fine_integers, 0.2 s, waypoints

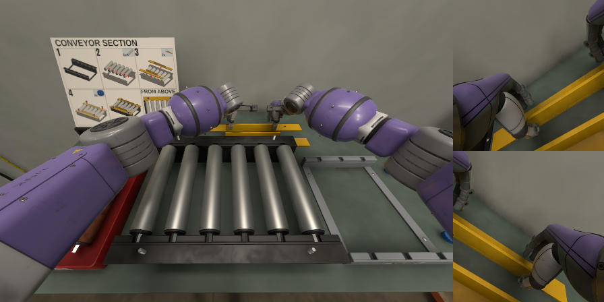R 727 -201 48, 14 0 -99, 99 1 14, 35, tips 15 20 124, 24 70 126, 6 71 126, -10 40 66. L 726 -19 50, 14 0 -99, -99 -1 -14, 35, tips 15 -20 124, 24 -70 126, 6 -71 125, -10 -40 66. Base. Head 0 47. Camera 184 0 447, 68 0 -73, 0 -100 0
72697,-20065,4821,21397,21596,1426,3533,1477,2000,12437,2403,6953,12568,595,7113,12554,-1024,4047,6591,72558,-1857,5020,-21606,21366,-1512,3514,1539,-2039,12417,2410,-7009,12570,607,-7097,12548,-981,-4015,6610,0,0,0,-11,8206

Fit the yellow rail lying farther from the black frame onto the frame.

72697,-20065,3820,21402,21598,1422,2684,1477,2400,12437,2403,6353,12568,595,6613,12554,-1016,4052,6538,72456,-1958,4020,-21607,21376,-1511,2690,1539,-2439,12417,2409,-6409,12570,607,-6597,12547,-982,-4010,6545,-9,-8,-4,-9,8199
